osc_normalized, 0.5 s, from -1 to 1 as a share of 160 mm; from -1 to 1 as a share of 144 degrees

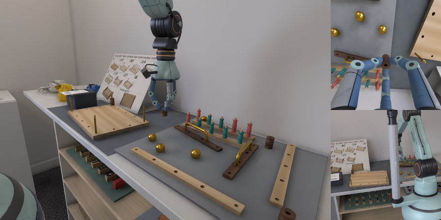R 471 66 110, 0 -1 -100, 43 90 0, 16, tips 0 -17 146, 14 8 146, -14 8 146. Base. Camera 33 -362 284, 69 66 -30, 70 -71 3

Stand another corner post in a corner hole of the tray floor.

[0.019, 0.583, 0.138, -0.001, 0.000, -0.060, 0.98, 0.000, 0.000, 0.000, 0.000, 0.000, 0.000, 0.000, 0.000, 0.000, 0.000, 0.000, 0.000]
